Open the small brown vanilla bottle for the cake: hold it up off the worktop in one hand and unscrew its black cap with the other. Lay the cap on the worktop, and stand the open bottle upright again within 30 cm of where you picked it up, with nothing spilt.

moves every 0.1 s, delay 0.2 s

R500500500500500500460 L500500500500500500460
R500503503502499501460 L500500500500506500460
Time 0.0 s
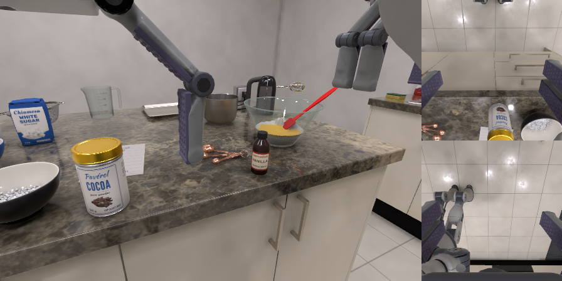C521 R558508318500600500592500538120e521483271 L483516278500600500408500462120e432485242

R499507507504496502460 L500500500500515500460
R498511511507494503500 L500500500500525500500
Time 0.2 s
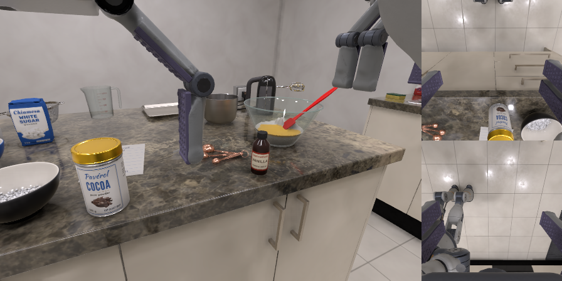C521 R558508318499600501592500539120e521483271 L483516278500600500406500465120e432485242

R498513515510492504460e495502498 L500500500500535500500e498509510
R498515517511491506478e496502500 L500500500500541500460
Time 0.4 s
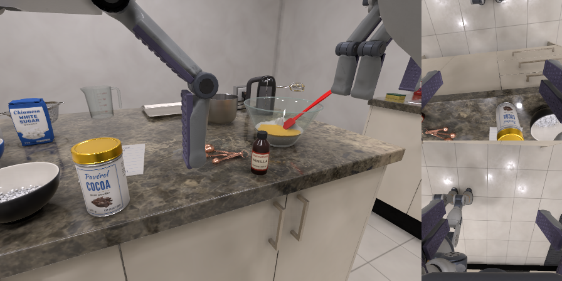C521 R557511321497600506590500543090e521483270 L483516278500600500402500483112e431486243

R498518519512490507500e498501500 L500501500500543500460
R497519520512489507500 L500500500500543500474e500505506
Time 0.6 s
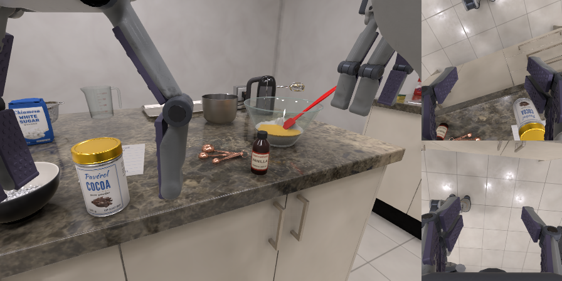C521 R557515326490598515586501551080e520484271 L483516278500600500402500522069e431489246

R497518520512489508500 L500500500500543501500
R497518519512490508500e505499504 L500500500500543501500e501500501
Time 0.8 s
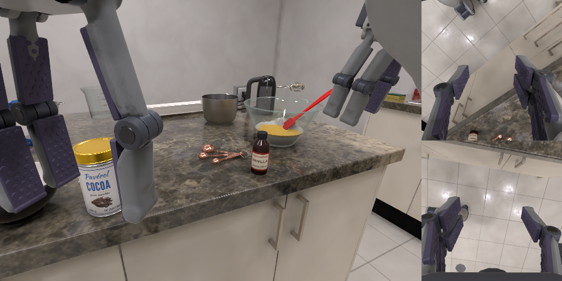C521 R556518329485597521583500556071e520484271 L483516277501600500411501545045e431490248

R497518519512490509500e505502509 L501501500500543500500
R497518520511489509500e507504514 L500500500500543500500e500499499
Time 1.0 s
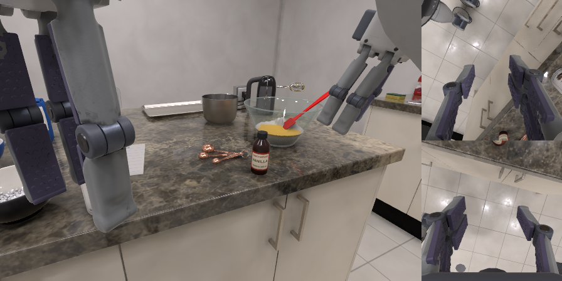C521 R556522333477593528578500563068e521483271 L483516277500600500430500571045e431491248

R497519520511489510500e509505518 L500500500500543500500
R498519519510489511500e511506521 L500499500500543500500e500502502
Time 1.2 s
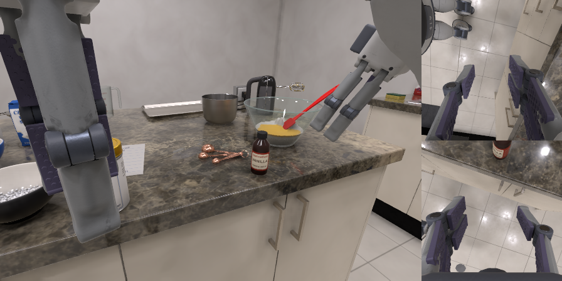C521 R555526337469589533572500569068e523484274 L483516277500600500456500590045e431491248

R498519520510489511500e515506521 L500500500500544500500e500502502
R497519520510489511500 L500500501500543500500e501500500
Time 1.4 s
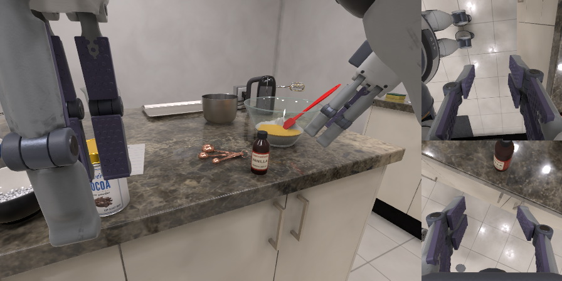C521 R554530342459584536567500575068e525485279 L483516277500600500487500599045e431491249

R497518519509489512500 L500500500500543500500e501499500
R497518519508490512500 L500500500500543501500e500500500
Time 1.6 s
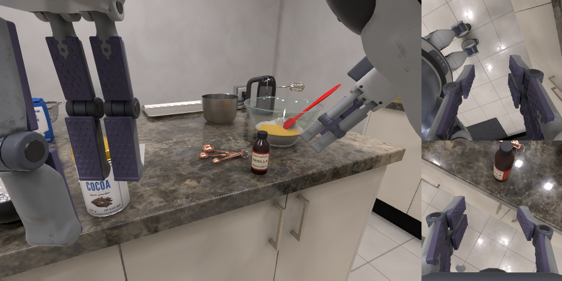C521 R554534346449577538560500580068e529486283 L483516277500600500520500598045e431491249

R497518519508490512500 L500500500500543500500e500499500
R497519518507489512500 L500500500500543500500e500500500
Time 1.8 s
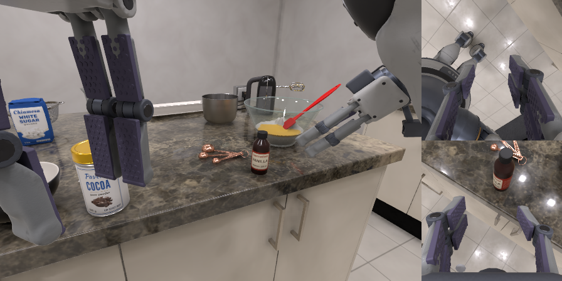C521 R553539350439570538553500585068e535487288 L483516278500600500550500586045e431492249

R497519518507489513500 L500500500500544500500e500500499
R498517517506490513500 L500500500500543500500e500500500
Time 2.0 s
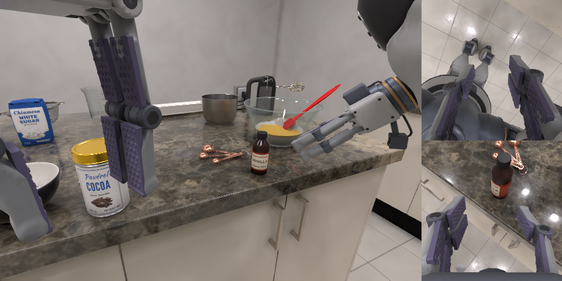C521 R552543354430562536546500589068e542490292 L483516278500600500575500566045e431492249

R498515516505491512500e532516517 L500500500500543500500e500500500
R498512513504493509500 L500500500500537500500
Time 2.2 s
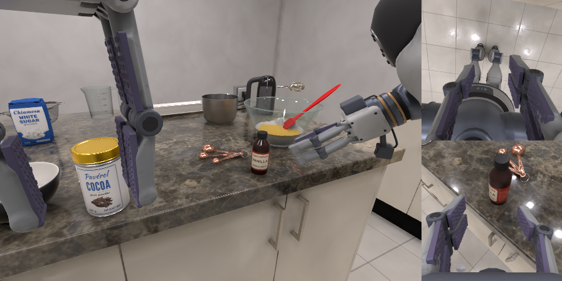C521 R552546358422553532539500592068e549493297 L483516277500600500592500538045e431492249

R498510510503495508500 L500500500500529500500e500500500
R499506507502497505500 L500500500500518500500
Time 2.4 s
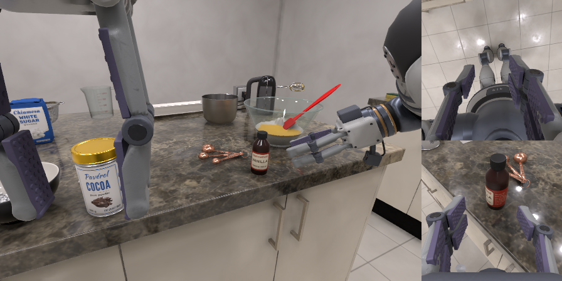C521 R551549361417547529533500594068e555497300 L483516277500600500600500510045e431492249

R500503503501499502500 L500500500
hold
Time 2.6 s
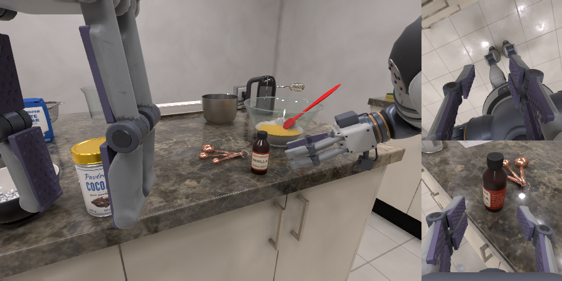C521 R551551363414543527530500595068e558499302 L483516277500600500600500495045e431492249

hold
R499500500
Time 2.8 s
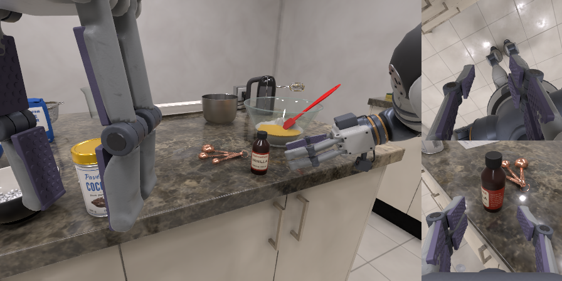C521 R551551363414542527530500595068e558500302 L483516278500600500600500494045e431492249

R493503503
R485506506
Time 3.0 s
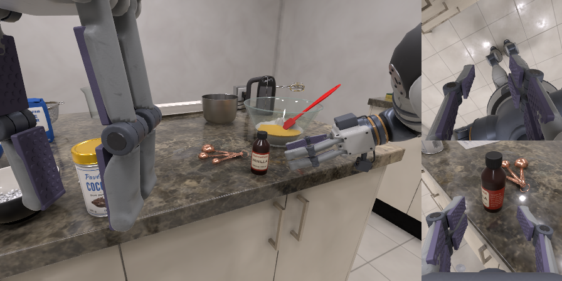C521 R551551363414542528530500595068e558500302 L483516278500600500600500494045e431492249

R477510509
R472511510
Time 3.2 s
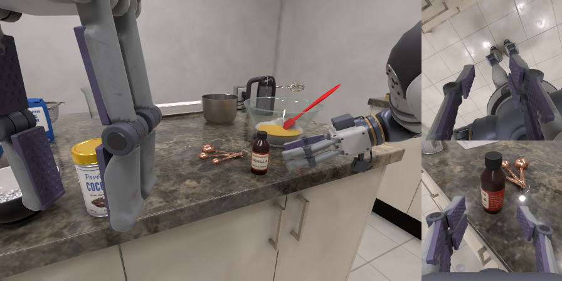C521 R548552364414542527530500595068e556500303 L483516278500600500600500494045e431492249

R471510510
R473507509
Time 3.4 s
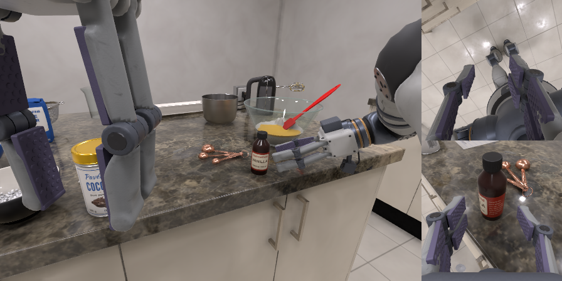C521 R542555366414542527530500595068e553501304 L483516278500600500600500494045e431492249

R479505506
R485503505e489503501
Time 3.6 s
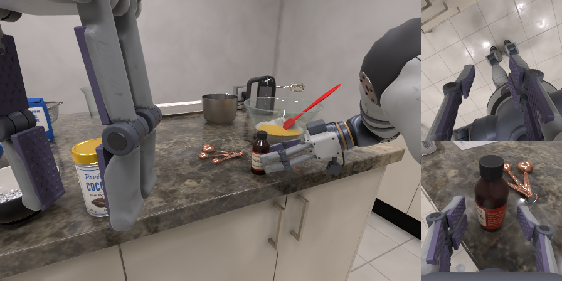C521 R536557369414542527530500595068e550502304 L483516278500600500600500494045e431492249

R492501503
R497500501
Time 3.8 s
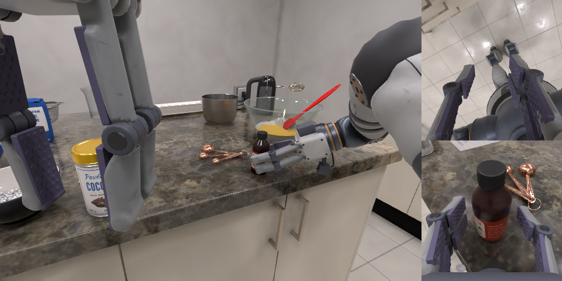C521 R532558370414543527530500595068e548503304 L483516278500600500600500494045e431492249

hold
R500500500500500500460
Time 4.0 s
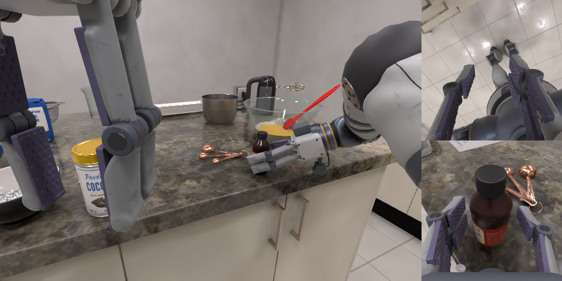C521 R532558370414543527530500595068e547503304 L483516278500600500600500494045e431492249

R499500500500500500460
R499500500500500500460
hold
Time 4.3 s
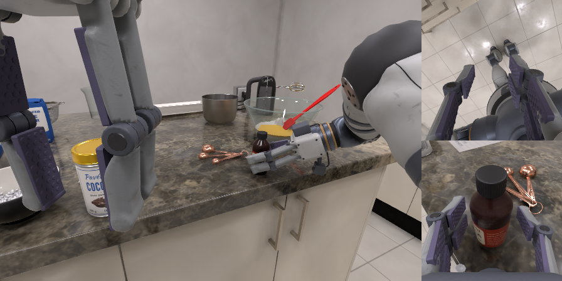C521 R532558370414543527530500595068e547503304 L483516278500600500600500494045e431492249

R500500500500500500460
R500500500500500500471
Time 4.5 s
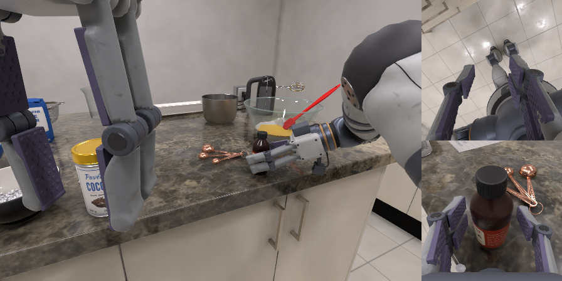C521 R531557370414542527530500595051e547503304 L483516278500600500600500494045e431492249

hold
hold
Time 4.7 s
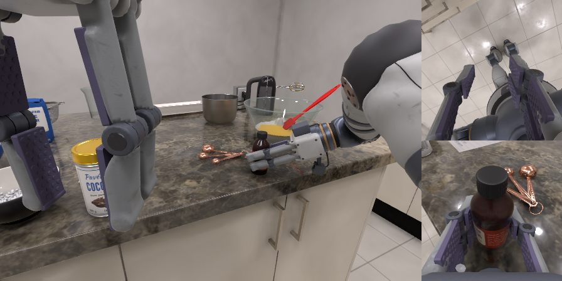C521 R531557370414542528530500595039e547503304 L483516278500600500600500494045e431492249

hold
hold
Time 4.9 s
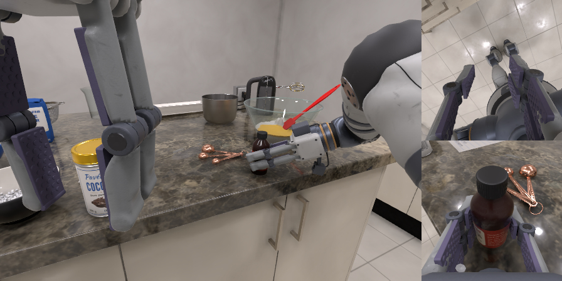C521 R531557370414542527530500595038e547503304 L483516278500600500600500494045e431492249

R500494500
R500487500
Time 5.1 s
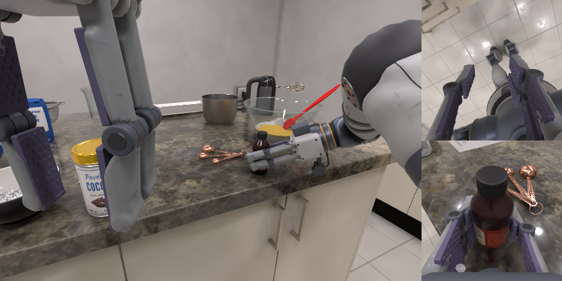C521 R531557370414542527530500595038e547503304 L483516278500600500600500494045e431492249

R500480500
R500477500
